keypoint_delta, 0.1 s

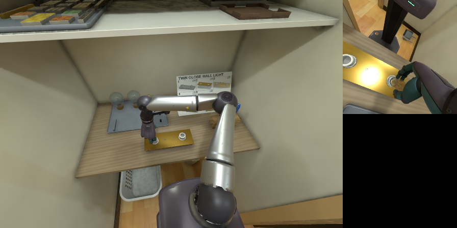R -104 653 412, 0 91 41, 3 41 -91, 30, tips 14 24 124, 24 68 125, 6 70 125, -10 43 55, -22 42 51. Base. Camera 1612, 0 75 66, 100 0 0

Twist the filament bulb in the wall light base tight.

R497499499508507487503495514t502514497i499496499m500495498r500499500l500500500 B500500500
